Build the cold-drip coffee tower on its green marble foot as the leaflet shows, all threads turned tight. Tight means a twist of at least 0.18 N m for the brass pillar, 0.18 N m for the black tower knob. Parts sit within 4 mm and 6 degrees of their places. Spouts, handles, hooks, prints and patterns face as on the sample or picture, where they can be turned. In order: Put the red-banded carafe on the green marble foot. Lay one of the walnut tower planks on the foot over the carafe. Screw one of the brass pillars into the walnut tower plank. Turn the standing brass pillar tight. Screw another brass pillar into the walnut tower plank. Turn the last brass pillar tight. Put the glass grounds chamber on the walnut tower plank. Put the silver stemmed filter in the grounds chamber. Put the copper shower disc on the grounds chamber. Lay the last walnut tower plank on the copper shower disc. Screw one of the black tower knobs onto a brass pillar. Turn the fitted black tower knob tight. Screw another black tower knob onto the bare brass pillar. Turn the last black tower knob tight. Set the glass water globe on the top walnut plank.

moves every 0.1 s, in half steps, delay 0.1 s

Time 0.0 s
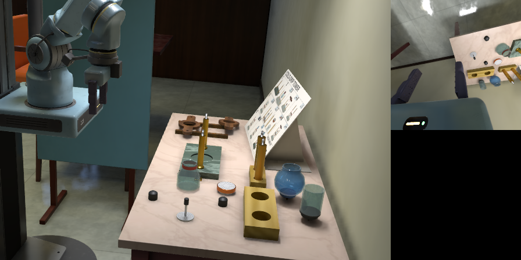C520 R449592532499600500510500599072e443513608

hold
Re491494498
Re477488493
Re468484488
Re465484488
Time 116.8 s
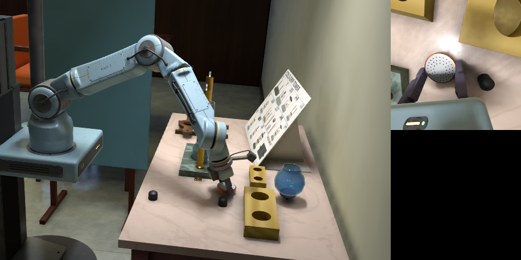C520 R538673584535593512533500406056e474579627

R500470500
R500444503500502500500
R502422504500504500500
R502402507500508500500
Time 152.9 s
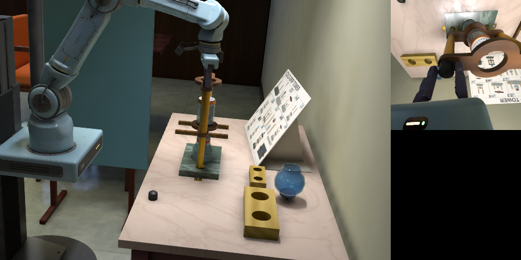C520 R514600624499600500473500596036e435539637

R487500491500396500500
R488500489500396500500
R492500488501396498500
R495500488501396498500
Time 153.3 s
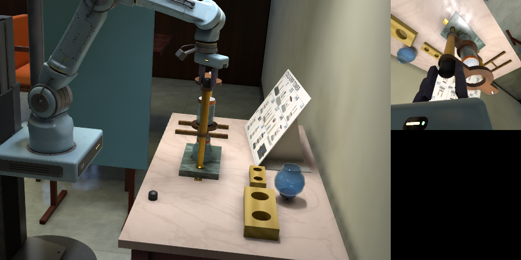C520 R512600622499600499419499558036e433538635

R499500486500396500500
R503502487500398500464
R504502490500430500500
R501500496
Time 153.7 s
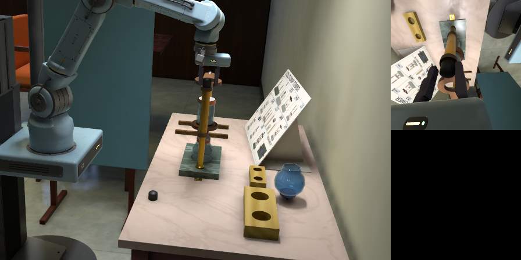C520 R512600619499600500401499485027e432538630

R500498500500496500500
hold
hold
hold
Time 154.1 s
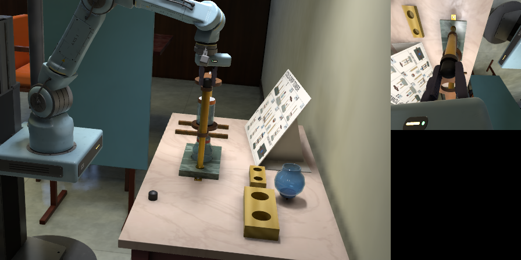C520 R512600619499600500402499483025e432538630

hold
R499500504500542500500
R499500510500586500500
R501500511500602500500
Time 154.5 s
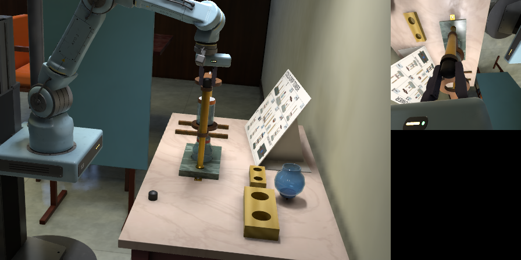C520 R512600620499600500400499503025e432538630

R502500513500604500500
R506500511500602500500
R508500509500602500500
R509500508500604500500
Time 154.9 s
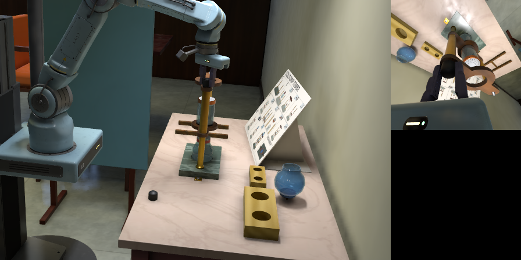C520 R513600622499600500431500572025e433538634

R510500506500604500500
R512500505500604500500
R511500502500604500500
R511500499500606500500
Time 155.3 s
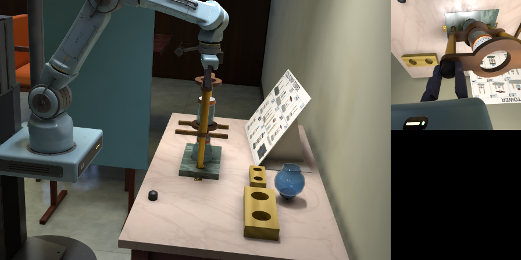C520 R515600623499600500502500600025e436539638

R511500496500606500500
R511500494500606500500
R509500492500608500500
R509500489499612502500
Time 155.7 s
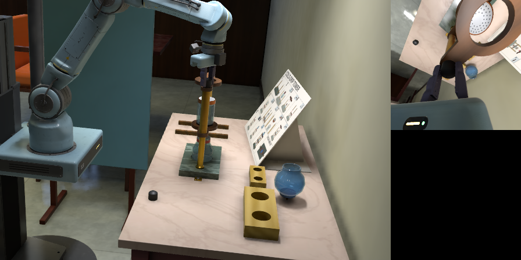C520 R518600622499600500580501560025e440541642

R505500488500614500500
R503500487500614500500
R501500487499614502500
R498500487500614500500
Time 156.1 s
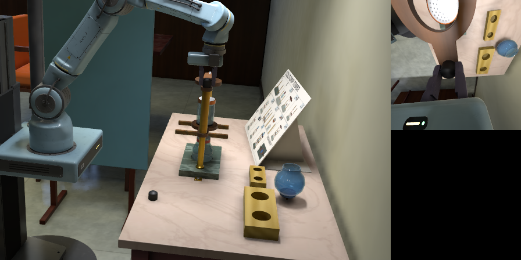C520 R519600619499600500600501491025e441542645

R495500488500614500500
R494500489500614500500
R489500491500612500500
R490500494500614500500
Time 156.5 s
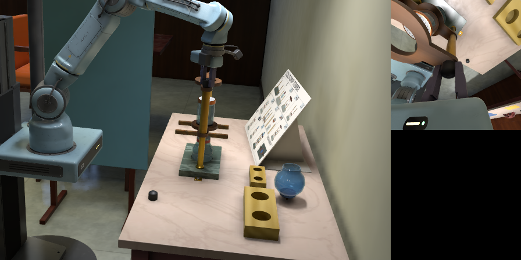C520 R517600617499600500551500414025e443542650

R488500495500608500510
R491500498500570500500
R497500500500526500500
hold
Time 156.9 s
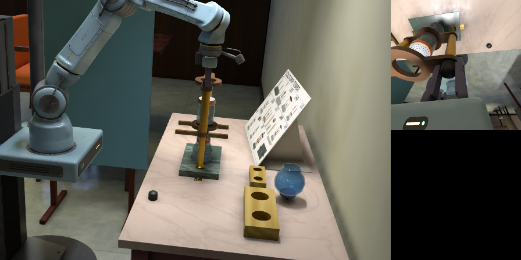C520 R515600616499600500500500400025e443543653

R500500500
hold
R500500500500494500500
R506500500502458501500
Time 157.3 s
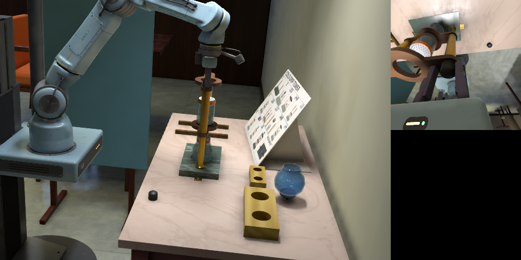C520 R515600616499600500500500400036e443543653

R513500498502414501500
R516500500500392500500
R513498506500388500500
R511498512500386500500
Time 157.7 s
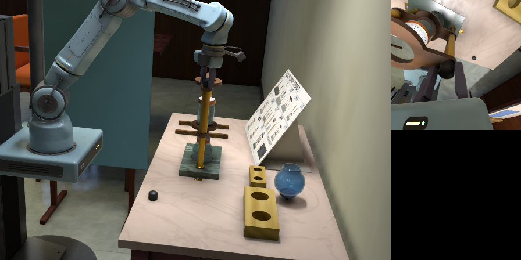C520 R518600616499600500559500419036e444543649

R508500512500388500500
R505500515500386500500
R502500515500386500500
R500500516500388500500
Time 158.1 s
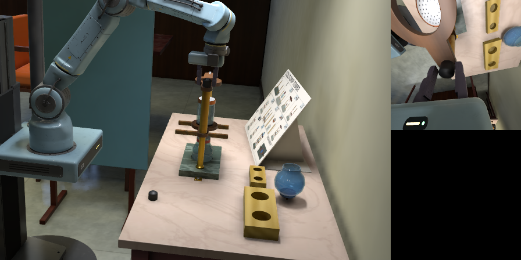C520 R519600619499600499600501491036e443542645

R495500514502388501500
R492500515502388501500
R489500512500388500500
R488500511500392500500
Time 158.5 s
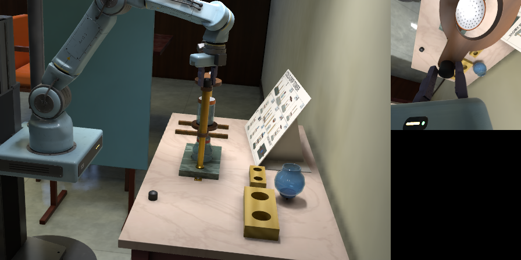C520 R518600623499600500573501569036e440541642

R486500507500394500500
R486500504501392498500
R484498500501396498500
R486500498500398500500
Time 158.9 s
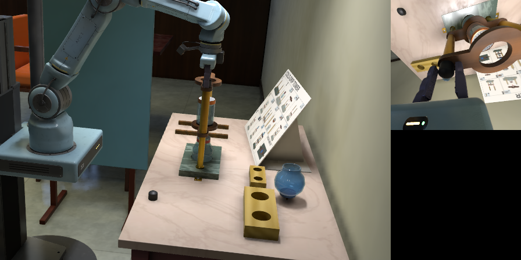C520 R515600624499600500502500600036e437539639

R486500495500394500500
R487500494500396500500
R488500489500398500500
R492500488500396500500
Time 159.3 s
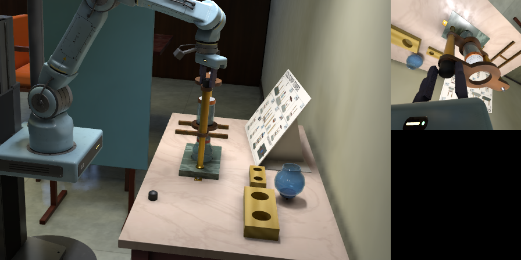C520 R512600623499600500431500572036e433538636

R495500485500398500500
R499500486500398500500
R503500487500400500464
R505500491500432500500
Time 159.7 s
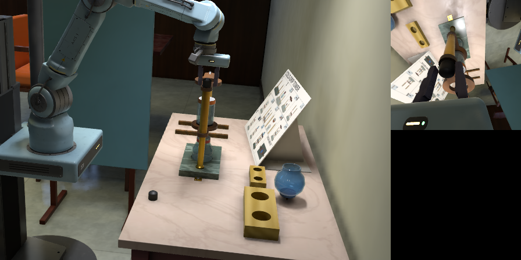C520 R512600619499600499400499495033e432538630

R503500497500472500500
R500500500
hold
hold
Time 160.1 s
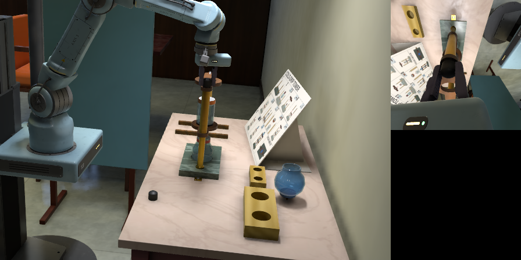C520 R512600619499600499402499482025e432538630

hold
hold
R499500504500542500500
R499500510500584500500
R501500511500600500500
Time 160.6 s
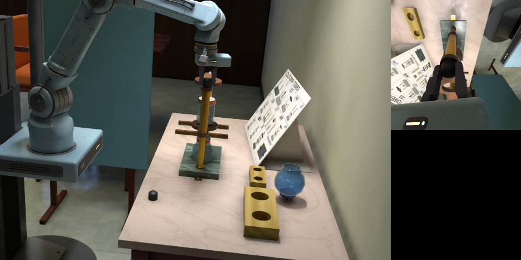C520 R512600619499600499400499495025e432538630

R504500511500602500500
R505500510500602500500
R508500509500604500500
R509500508500604500500
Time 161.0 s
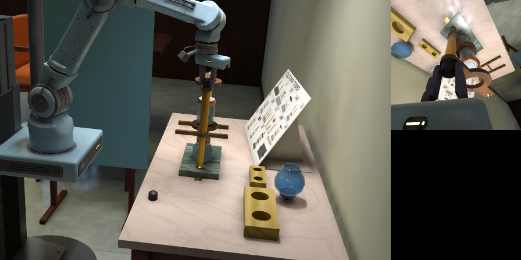C520 R513600622499600500430499572025e434538635

R510500506500604500500
R512500505500604500500
R511500502500606500500
R511500499500606500500
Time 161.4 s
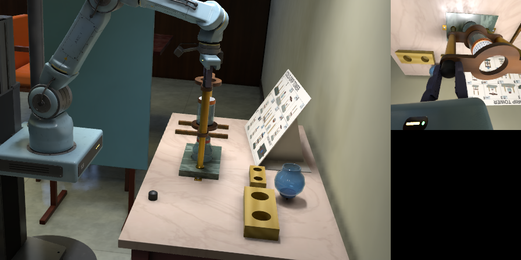C520 R515600623499600500501500600025e437539639

R511500496500608500500
R511502494499606502500
R509502492499608502500
R508502491499608502500
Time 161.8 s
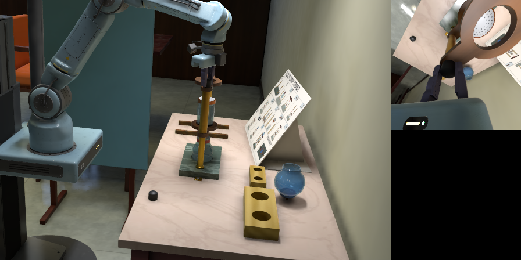C520 R517600622499600500566500575025e439540641

R506502490499608502500
R503502487499610502500
R501502487499612502500
R498502487499612502500
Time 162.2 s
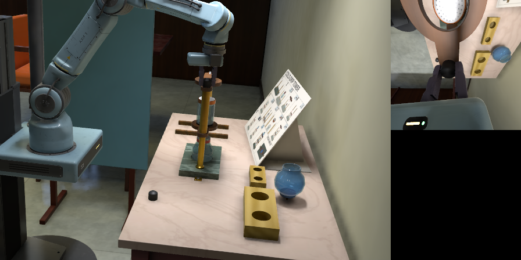C520 R519600620499600500600501503025e441542645

R495502488499614502500
R494502489500614500500
R491502492500614500500
R490502494500612500500
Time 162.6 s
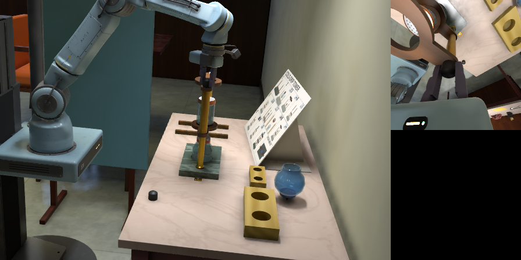C520 R518600617500600500569500428025e443542649

R488502495500612500500
R486502498500616500500
R487502502500612500500
R490502502500582500500
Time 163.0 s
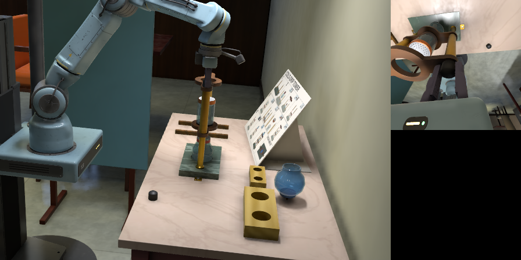C520 R515600616499600500493500400025e443543654

R496502502500540500500
hold
hold
R500500500499502502510
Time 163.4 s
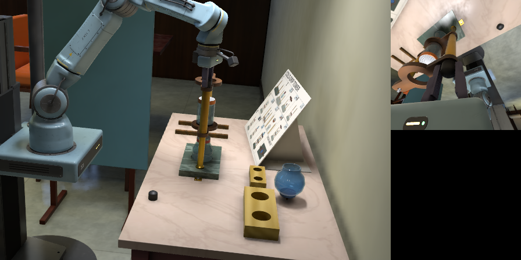C520 R514600617499600500459500409025e443543657

hold
R500502500500502500500
hold
hold
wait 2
